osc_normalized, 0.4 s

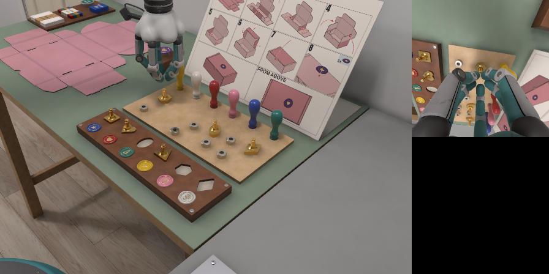R 604 -5 83, 0 0 -100, 86 -51 0, 16, tips 0 -16 147, 15 -5 146, 10 13 147, -9 13 147, -16 -5 146. Camera 248 -753 527, 43 67 -61, 85 -53 1

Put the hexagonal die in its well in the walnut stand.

[0.005, 0.000, -0.271, 0.000, 0.000, 0.000, 0.94, 0.000, 0.033, -0.001, -0.024, 0.007, 0.000, -0.027, -0.029, -0.002, 0.021, -0.030, -0.002, 0.026, 0.013, -0.001]
